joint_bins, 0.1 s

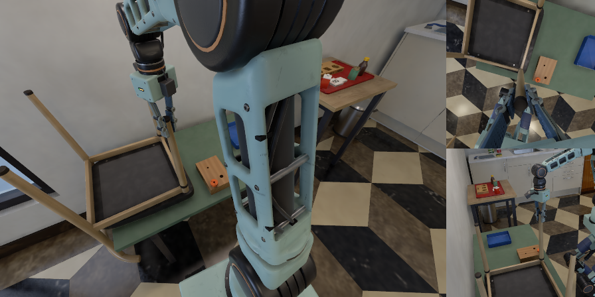R joints -8 12 2 97 0 72 -26, 472 76 418, -1 0 -100, 58 -81 -1, 23. Torso joints 217. Base. Camera -7 103 794, 63 -28 -72, -41 -91 0

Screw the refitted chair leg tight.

124 128 124 128 128 128 168 26 128 128 128 128
